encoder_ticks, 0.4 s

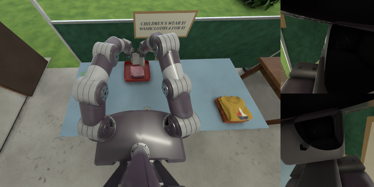R joints -15 58 -6 82 -13 10 -65, 672 -30 218, 58 12 -81, 81 0 58, 2. L joints -13 40 33 55 -15 19 -65, 675 62 218, 57 -5 -82, -82 0 -57, 2. Torso joints 741. Base. Camera 3 -2 836, 42 -1 -91, -3 -100 0
1873,2704,1980,2982,1901,2165,1311,2,1895,2508,2418,2669,1874,2262,1312,2,741,0,0,2048

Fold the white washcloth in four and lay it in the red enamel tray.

1873,2714,1981,2970,1891,2161,1320,0,1897,2520,2416,2659,1870,2257,1314,0,741,0,0,2048
